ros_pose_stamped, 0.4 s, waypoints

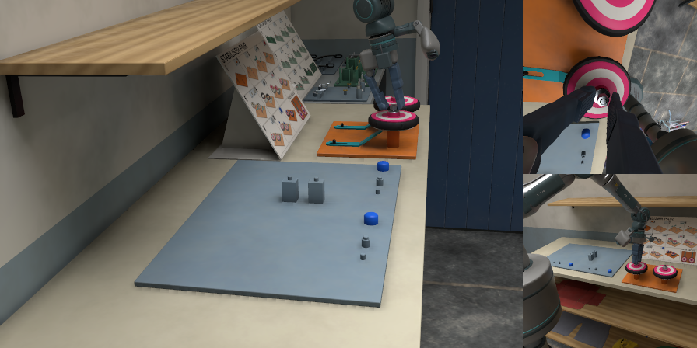R 296 -529 122, -22 13 -97, -85 46 25, 24. Base. Camera 818 1022 536, -10 -93 -34, -99 13 -5
pose: {position: {x: 0.2962, y: -0.5293, z: 0.1217}, orientation: {x: 0.509, y: -0.851, z: -0.114, w: 0.058}}
gripper: {position: 0.0241}
base: {forward: 0.0000, left: 0.0000, turn_left: 0.000}

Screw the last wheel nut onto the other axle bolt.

pose: {position: {x: 0.2967, y: -0.5360, z: 0.1220}, orientation: {x: 0.809, y: -0.575, z: -0.079, w: 0.098}}
base: {forward: 0.0001, left: 0.0002, turn_left: 0.000}
